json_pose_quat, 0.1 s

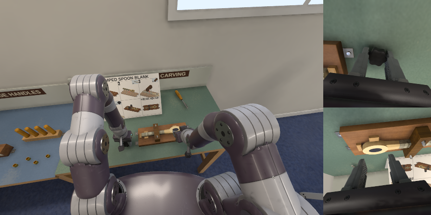R 380 -101 117, 59 16 -79, -27 96 0, 48. L 356 218 19, -1 0 -100, 0 100 0, 37. Base. Head 0 50. Camera 19 0 771, 64 0 -77, 0 -100 0
{"right": {"position": [0.380, -0.101, 0.117], "rotation": [0.323, -0.128, 0.937, 0.042], "gripper": 0.048}, "left": {"position": [0.356, 0.218, 0.019], "rotation": [0.003, 0.001, -1.000, 0.001], "gripper": 0.037}, "base": [0.000, 0.000, 0.000], "head": [-0.001, 0.872]}

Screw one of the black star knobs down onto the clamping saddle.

{"left": {"position": [0.356, 0.218, 0.022], "gripper": 0.027}, "head": [-0.003, 0.871]}
